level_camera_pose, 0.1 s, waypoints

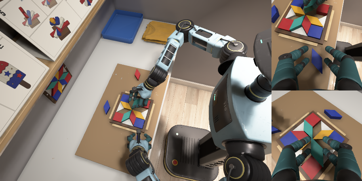R -37 809 391, -53 80 -27, -46 0 89, 29, tips 19 -23 131, 19 23 131, -19 24 131, -19 -24 131. L -14 820 195, 2 81 59, 100 0 -4, 42, tips 19 29 131, 19 -29 131, -19 -29 131, -19 29 131. Base. Camera 1743, -3 87 50, 100 4 0
R491702348447580473454500589029t500500500i500500500m500500500r500500500 L497705299502581559600500496042t500500500i500500500m500500500r500500500 B500500500

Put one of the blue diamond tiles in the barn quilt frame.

R491706348446580473455500589029m500495499r500506499 L497709299503580559600500495042r500499500
